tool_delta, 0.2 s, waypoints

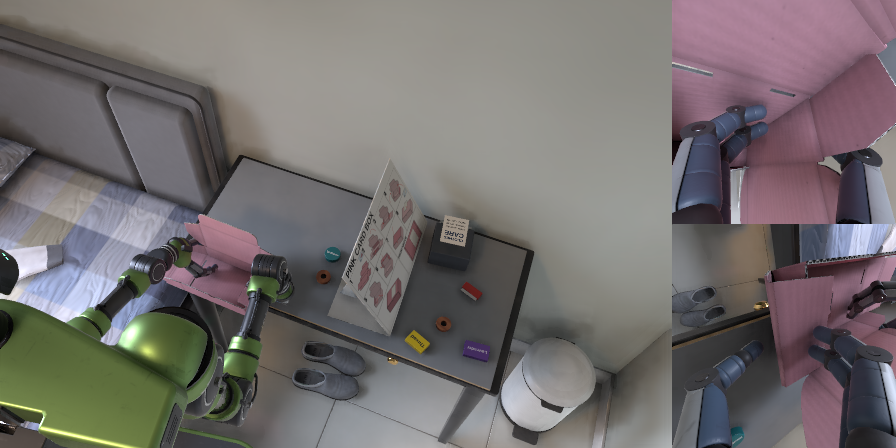R -192 1562 789, -41 85 33, -79 -51 34, 52, tips 0 -32 145, 12 40 147, -12 34 147. L -368 1597 916, 64 74 22, -11 -19 97, 39, tips 0 31 145, 12 -26 142, -12 -25 146. Base. Camera 1633, 1 84 55, 100 -1 0

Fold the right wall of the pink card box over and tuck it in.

R502493511502500500486t500500500i500487499m500495499 L514499507497504504496t500494499i500498504m500501500 B500500500
